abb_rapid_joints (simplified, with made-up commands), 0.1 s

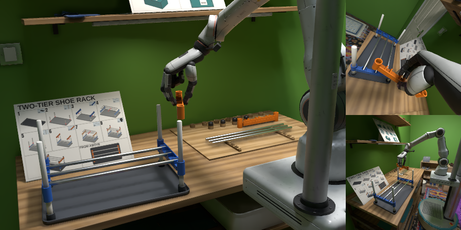R joints -6 10 107 29 60 -104, 577 190 270, 2 3 -100, 38 93 3, 18, tips 21 47 176, 33 87 178, 9 86 178, -15 61 79, -31 59 72. Torso joints 544. Base. Camera -592 727 602, 88 -38 -29, -41 -91 -4
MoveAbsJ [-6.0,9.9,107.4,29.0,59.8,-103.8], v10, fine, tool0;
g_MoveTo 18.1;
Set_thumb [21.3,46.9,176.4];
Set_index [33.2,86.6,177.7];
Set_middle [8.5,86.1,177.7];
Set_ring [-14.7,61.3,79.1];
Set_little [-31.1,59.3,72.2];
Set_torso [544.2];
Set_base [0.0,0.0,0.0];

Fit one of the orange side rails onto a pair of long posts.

MoveAbsJ [-9.7,7.9,106.5,25.8,67.0,-107.6], v300, fine, tool0;
g_MoveTo 3.2;
Set_thumb [22.8,72.2,168.1];
Set_index [31.8,75.1,173.9];
Set_middle [7.9,72.4,171.7];
Set_ring [-15.1,61.8,78.6];
Set_little [-30.4,59.2,72.3];
